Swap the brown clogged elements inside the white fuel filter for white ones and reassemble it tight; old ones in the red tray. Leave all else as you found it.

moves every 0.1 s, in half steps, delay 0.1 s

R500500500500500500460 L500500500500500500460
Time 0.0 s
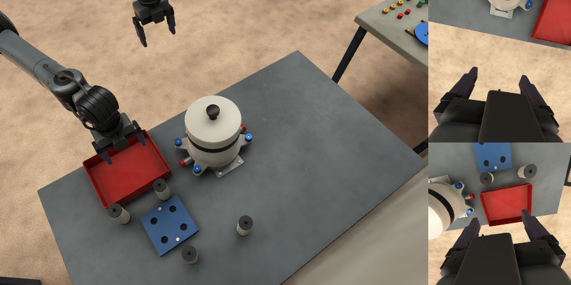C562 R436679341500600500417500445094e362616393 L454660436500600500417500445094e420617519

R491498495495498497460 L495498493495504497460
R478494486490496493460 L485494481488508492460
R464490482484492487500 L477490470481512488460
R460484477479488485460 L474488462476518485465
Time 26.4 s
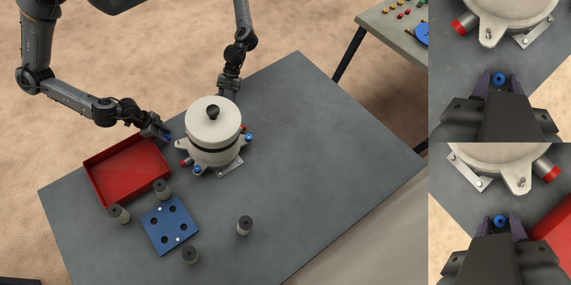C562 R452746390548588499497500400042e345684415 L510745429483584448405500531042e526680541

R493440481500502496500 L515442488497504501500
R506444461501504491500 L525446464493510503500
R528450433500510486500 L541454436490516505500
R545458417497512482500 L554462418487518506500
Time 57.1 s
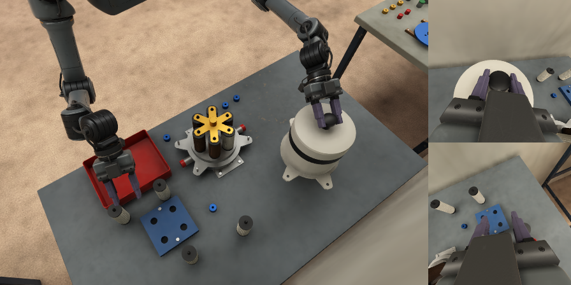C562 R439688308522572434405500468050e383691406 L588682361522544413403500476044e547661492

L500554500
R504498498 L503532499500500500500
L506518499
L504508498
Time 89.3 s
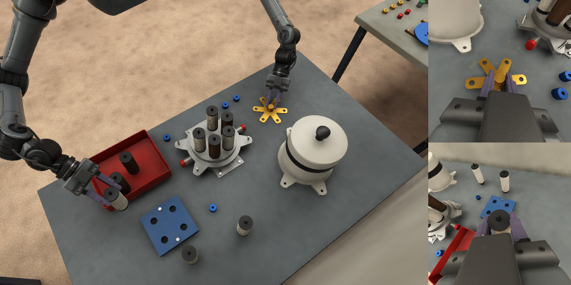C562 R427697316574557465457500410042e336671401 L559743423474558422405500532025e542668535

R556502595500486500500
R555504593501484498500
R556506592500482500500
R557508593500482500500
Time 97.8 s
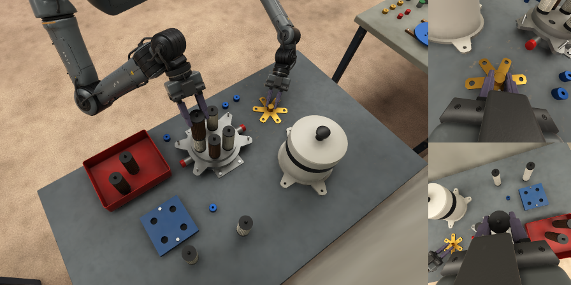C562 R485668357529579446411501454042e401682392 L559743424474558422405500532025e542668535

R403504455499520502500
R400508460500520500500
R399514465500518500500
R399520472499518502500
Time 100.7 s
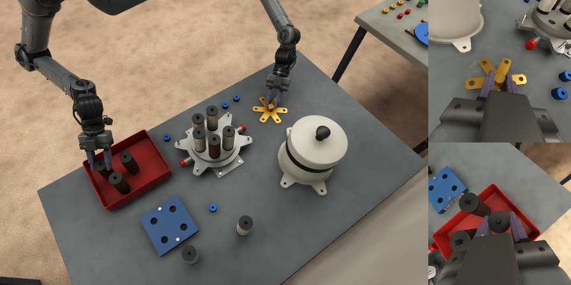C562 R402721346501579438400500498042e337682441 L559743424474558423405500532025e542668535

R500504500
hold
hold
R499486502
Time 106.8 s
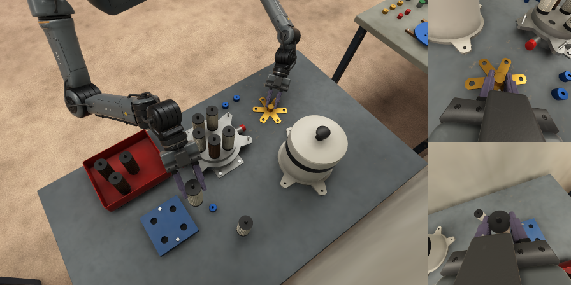C562 R487678312533561428409500458042e395680388 L559743423474557423405500532025e542668535

R535458595500488500500
R537462594500486500500
R542466595500486500500
R544470596500486500500
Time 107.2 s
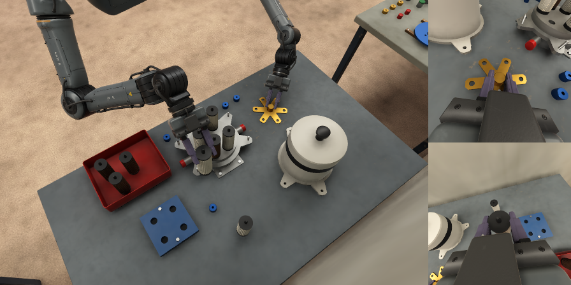C562 R494669332539561432413500450042e394678385 L559743423474557423405500532025e542668535

R544478599500484500500
R546484600500484500500
R548494601500482500500
R547504598500480500500
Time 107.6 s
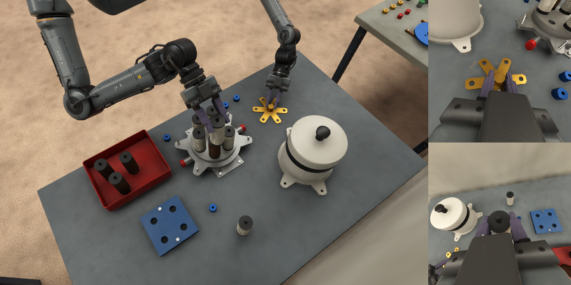C562 R504664354547561436420500441042e399674382 L559743423474557423405500532025e542668535

R542520598502480501500
R537534594500480500500
R527554588500480500500
R515570578500482500500
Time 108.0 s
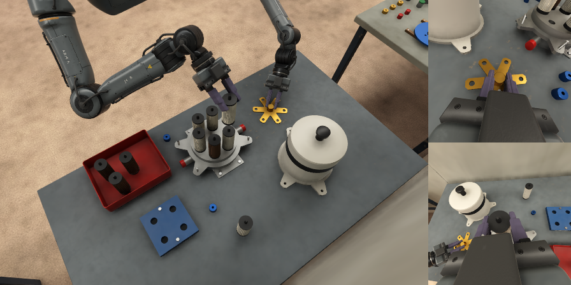C562 R513670375556561444429500429042e404674383 L559743423474557423405500532025e542668535

R499586558500484500500
R489594540500488500500
R491600522
R496596507502498501500
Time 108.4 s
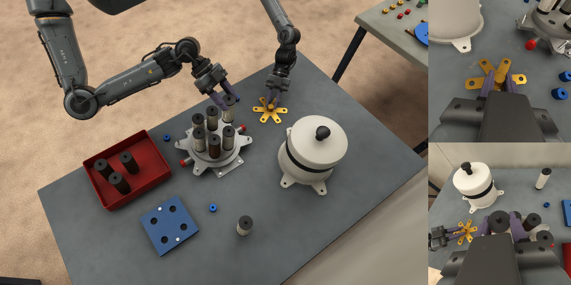C562 R513689387561561450437500422042e399674381 L559743423474557423405500532025e542668535

R498578499
R497558501
R500530500
hold
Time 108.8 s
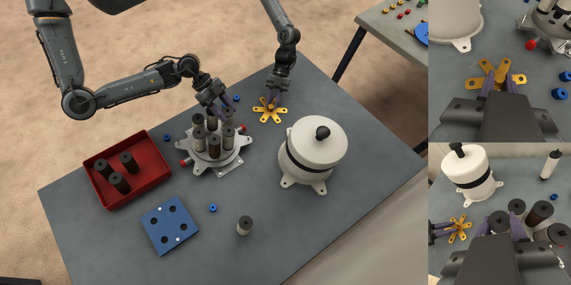C562 R513705387561562450437500422042e396674381 L559743424474557422405500532025e542668535

hold
R498500499
hold
R497508501499500497500e500490488
R497516501e500488486
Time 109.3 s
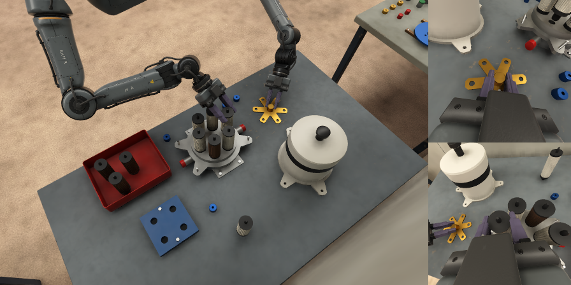C562 R513705387561561451437500422042e396674381 L559743424474557422405500532025e542668535

R497520498e499494494
R499520502e499502502
R499522502
R499520502
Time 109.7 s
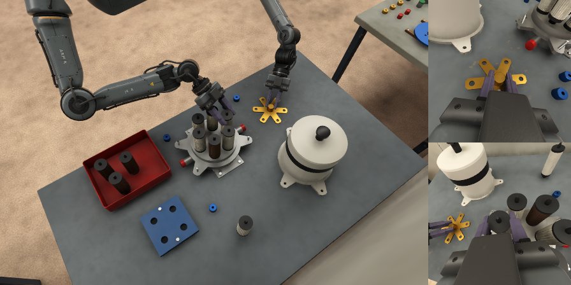C562 R512709387562561450437500422042e396673379 L559743424474557423405500532025e542668535

R499512502
hold
hold
R499504502500500500510
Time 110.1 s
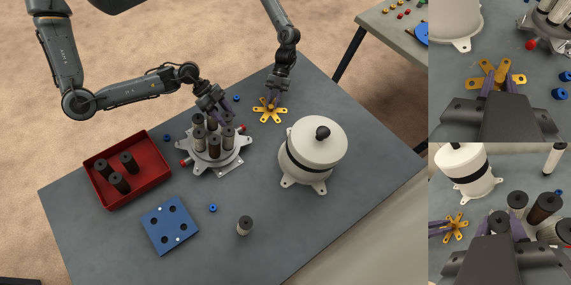C562 R513711387562561450437500422042e396673380 L559743424474557423405500532025e542668535

R499502502500500500508
hold
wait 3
R498498499
R498478499
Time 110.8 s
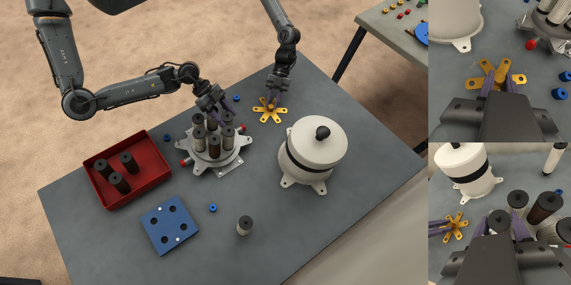C562 R512712387562561450437500422050e396673380 L559743424474557423405500532025e542668535

R499454497
R496440491498498496500
R492440479494494494500
R486446451492484490500
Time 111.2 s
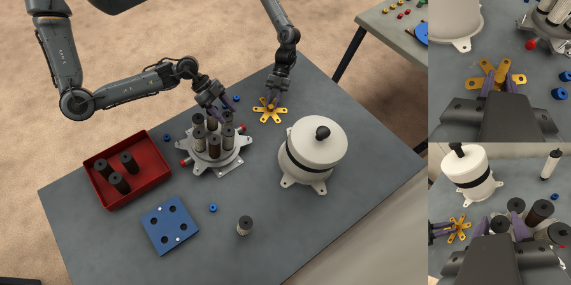C562 R512703386563560450438500422050e395672379 L559743424474557423405500532025e542668535

R481460429490474486500e404506503
R478480422493468489500e408494496
R484494428498466496500e433480486
R484510447503466507500
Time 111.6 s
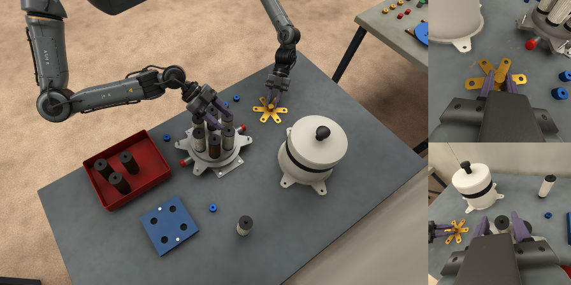C562 R509694373575551459452500412050e379672378 L559743424474557422405500532025e542668535

R483518463507468516500
R482520479508470521500
R479522492507474526500
R477530502506482525500
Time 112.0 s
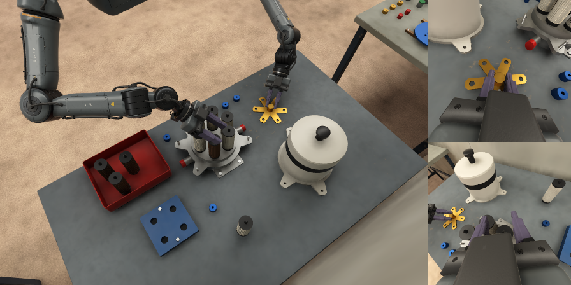C562 R505697364578560479474500403050e374666373 L559743424474557422405500532025e542668535

R480538509503488521500
R487548509501492513500
R496548502
R500542500
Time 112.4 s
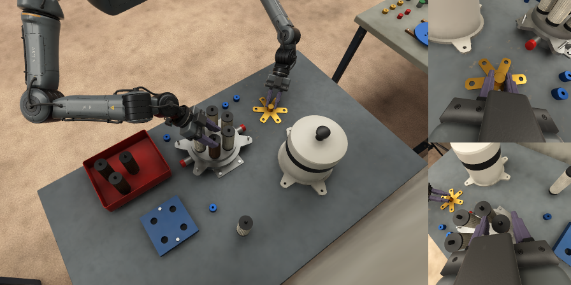C562 R501705365570571489485500401050e377664371 L559743424474558423405500532025e542668535

R500528500
R500514500
hold
hold
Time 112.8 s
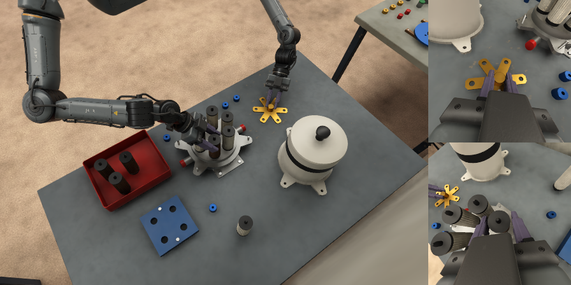C562 R501712365569571489485500401050e377666373 L559743424474558423405500532025e542668535

hold
R498500499500500500460
R498500499500500500460
R500500500500500500460
R499500502500500500460
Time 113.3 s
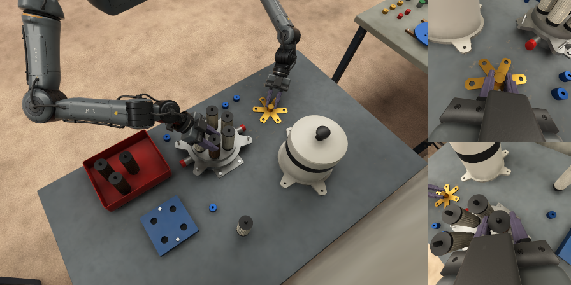C562 R501712365569571489485500401043e376666373 L559743424474558423405500532025e542668535

R499500502500500500490
R500500500502500501490
R500488500502500501490
R500466500500500500500
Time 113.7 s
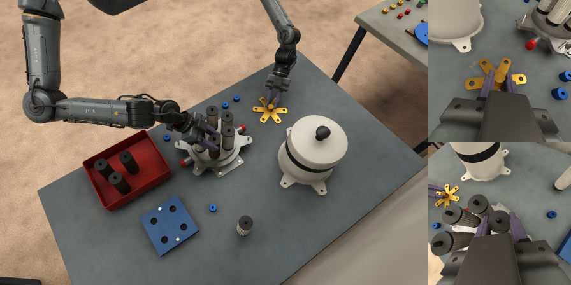C562 R501711365569571490485500401042e377666373 L559743424474558423405500532025e542668535

R497440501
R498424499
R498412496
R494404494500498500500e514458471
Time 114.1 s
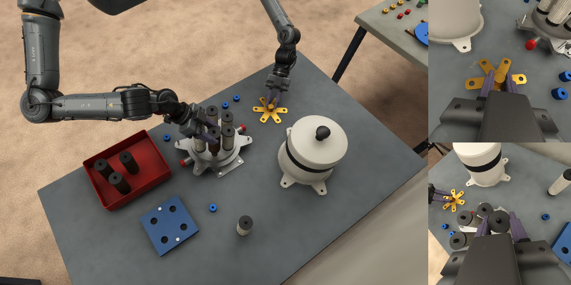C562 R501698365569571489485500401042e378662370 L559743424474558423405500532025e542668535

R478406486500492500500e499448468
R457414475500482500500
R439430476500474500500
R430450484500468500500
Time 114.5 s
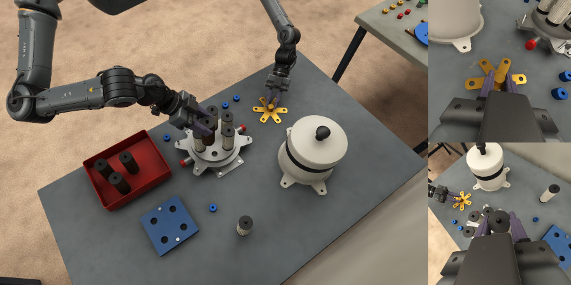C562 R494678361570571495494500400042e377652364 L559743424474557422405500532025e542668535

R426474494500464500500
R422492503500464500500
R422508512500464500500
R420520518500464500500
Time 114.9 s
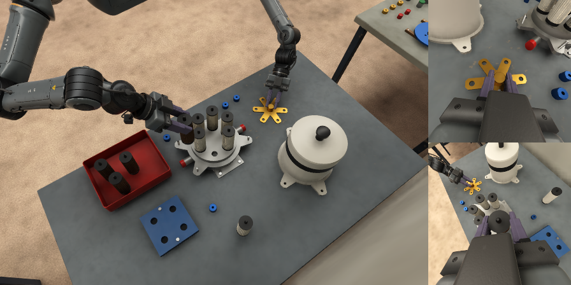C562 R478673361569571514520499402042e363645363 L559743424474557422405500532025e542668535

R415530522500464500500
R410538523500464500500
R407540524502464501500
R403542522502466501500
